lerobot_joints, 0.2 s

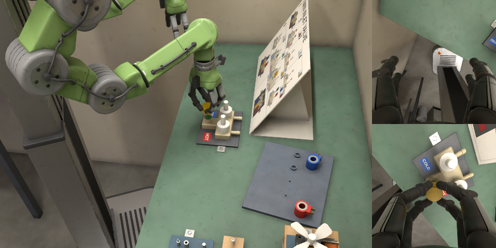R joints -22 -46 77 69 137 125 -148, 361 -84 95, 0 0 -100, 60 -80 0, 5, tips 19 -9 146, 18 12 146, -18 12 146, -18 -11 146. L joints 2 -52 81 88 111 158 -160, 349 206 190, 0 0 -100, 0 -100 0, 126, tips 18 74 147, 18 -74 147, -18 -74 147, -18 74 147. Torso joints 836. Base. Camera 136 -987 908, 12 72 -69, 96 -25 -9
{"right_j1.pos": -21.8, "right_j2.pos": -46.0, "right_j3.pos": 76.9, "right_j4.pos": 69.2, "right_j5.pos": 136.7, "right_j6.pos": 124.5, "right_j7.pos": -148.3, "right_grip.pos": 4, "right_thumb_x.pos": 19.5, "right_thumb_y.pos": -8.8, "right_thumb_z.pos": 146.2, "right_index_x.pos": 18.4, "right_index_y.pos": 11.9, "right_index_z.pos": 145.7, "right_middle_x.pos": -18.4, "right_middle_y.pos": 12.4, "right_middle_z.pos": 146.2, "right_ring_x.pos": -18.4, "right_ring_y.pos": -10.8, "right_ring_z.pos": 145.6, "left_j1.pos": 1.7, "left_j2.pos": -52.3, "left_j3.pos": 80.8, "left_j4.pos": 87.8, "left_j5.pos": 111.2, "left_j6.pos": 158.0, "left_j7.pos": -160.5, "left_grip.pos": 100, "left_thumb_x.pos": 18.4, "left_thumb_y.pos": 74.0, "left_thumb_z.pos": 146.6, "left_index_x.pos": 18.4, "left_index_y.pos": -74.1, "left_index_z.pos": 146.5, "left_middle_x.pos": -18.4, "left_middle_y.pos": -74.1, "left_middle_z.pos": 146.5, "left_ring_x.pos": -18.4, "left_ring_y.pos": 74.1, "left_ring_z.pos": 146.5, "t1.pos": 835.7, "forward.pos": 0.0, "left.pos": 0.0, "turn_left.pos": 0.0}

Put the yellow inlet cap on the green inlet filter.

{"right_j1.pos": -22.6, "right_j2.pos": -46.0, "right_j3.pos": 76.5, "right_j4.pos": 68.8, "right_j5.pos": 136.6, "right_j6.pos": 123.2, "right_j7.pos": -150.4, "right_grip.pos": 0, "right_thumb_x.pos": 18.5, "right_thumb_y.pos": -0.1, "right_thumb_z.pos": 142.8, "right_index_x.pos": 18.4, "right_index_y.pos": -0.2, "right_index_z.pos": 140.7, "right_middle_x.pos": -18.4, "right_middle_y.pos": -0.9, "right_middle_z.pos": 140.9, "right_ring_x.pos": -18.4, "right_ring_y.pos": 0.9, "right_ring_z.pos": 140.8, "left_j1.pos": 1.7, "left_j2.pos": -52.3, "left_j3.pos": 80.8, "left_j4.pos": 87.8, "left_j5.pos": 111.2, "left_j6.pos": 158.0, "left_j7.pos": -160.5, "left_grip.pos": 100, "left_thumb_x.pos": 18.4, "left_thumb_y.pos": 74.0, "left_thumb_z.pos": 146.6, "left_index_x.pos": 18.4, "left_index_y.pos": -74.1, "left_index_z.pos": 146.5, "left_middle_x.pos": -18.4, "left_middle_y.pos": -74.1, "left_middle_z.pos": 146.5, "left_ring_x.pos": -18.4, "left_ring_y.pos": 74.1, "left_ring_z.pos": 146.5, "t1.pos": 835.7, "forward.pos": 0.0, "left.pos": 0.0, "turn_left.pos": 0.0}
